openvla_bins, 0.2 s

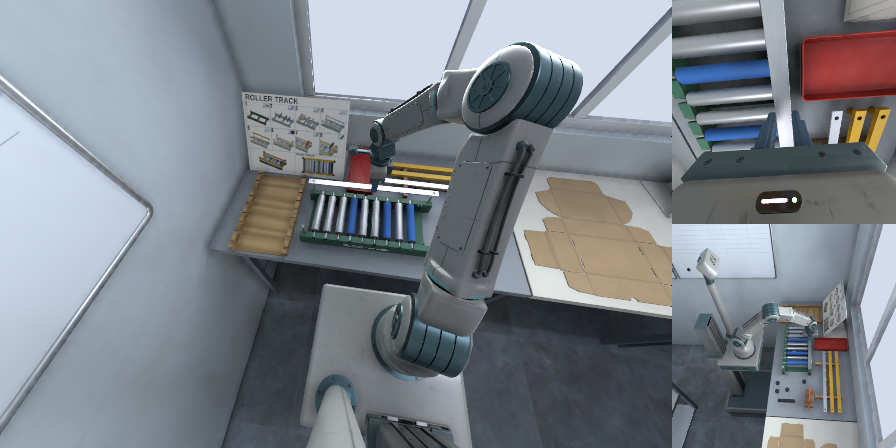R 138 -137 807, 0 52 85, 13 -84 52, 21. Base. Camera 732, 0 -52 -85

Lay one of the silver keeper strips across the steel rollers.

128 129 130 128 128 128 0 128 128 128
